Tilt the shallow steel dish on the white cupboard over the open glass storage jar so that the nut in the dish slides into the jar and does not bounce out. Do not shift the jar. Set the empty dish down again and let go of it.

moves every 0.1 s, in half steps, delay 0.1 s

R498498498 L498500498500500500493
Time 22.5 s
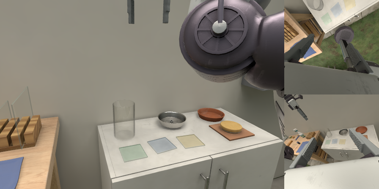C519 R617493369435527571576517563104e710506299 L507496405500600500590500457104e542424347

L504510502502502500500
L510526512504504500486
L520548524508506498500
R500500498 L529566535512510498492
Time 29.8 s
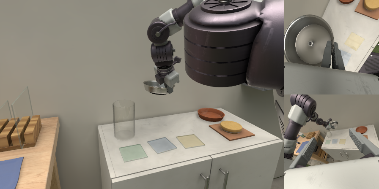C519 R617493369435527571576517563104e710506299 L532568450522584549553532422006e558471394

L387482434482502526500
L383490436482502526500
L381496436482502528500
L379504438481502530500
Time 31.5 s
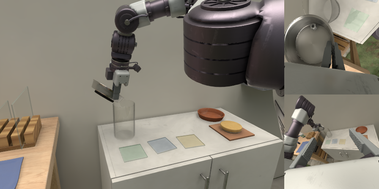C519 R617493369435527571576517563104e710506299 L475569423481596520537525411006e544477400

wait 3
L502494498498500508500
L502494500492500516500
L506492500486500524500
L508490502481500530500
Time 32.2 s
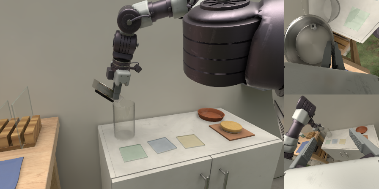C519 R616493369435527571576517563104e710506299 L475568423475596516536524410006e550480400

L510488504479502534500
L508488504477502534500
L508490504477500534500
L508492504479500534500
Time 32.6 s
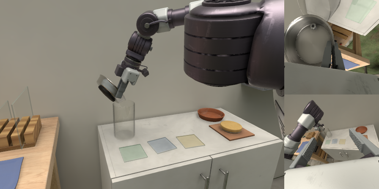C519 R617493369435527571576518563104e710506299 L477567424458591504531519407006e562487399

L510494506481500532500
L510492506481500530500
L510492506482500526500
L508490504484502524500
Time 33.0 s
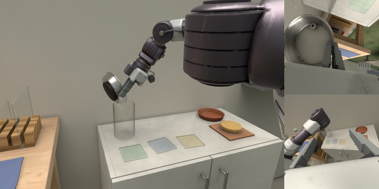C519 R617493369435527571576517563104e710506299 L479566426438578490529511405006e573499395

L506488504486500522500
L508488504488500522500
L508488504488500520500
L508490502488502518500
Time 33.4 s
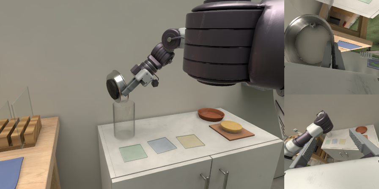C519 R617493369435527571576517563104e710506299 L481564427427567483527505404006e577505393

L508490504490500518500
L508492504490500520500
L508492504488500520500
L508492504488500520500
